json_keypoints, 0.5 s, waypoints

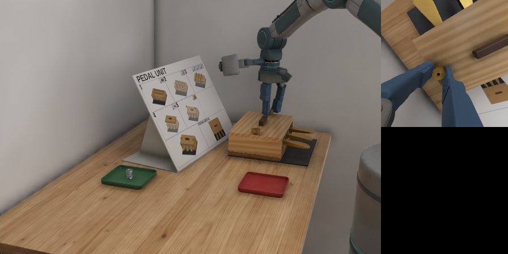R 518 512 93, 0 0 -100, -75 66 0, 24. Base. Camera -1160 123 561, 89 35 -30, 38 -93 2
{"arm": {"points": [517.9, 511.6, 213.0, 534.7, 497.2, 93.0, 501.6, 526.6, 93.0]}, "base": [0.0, 0.0, 0.000]}

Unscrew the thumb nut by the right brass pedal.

{"arm": {"points": [516.0, 498.3, 213.2, 534.6, 507.2, 93.3, 498.2, 489.5, 93.2]}}
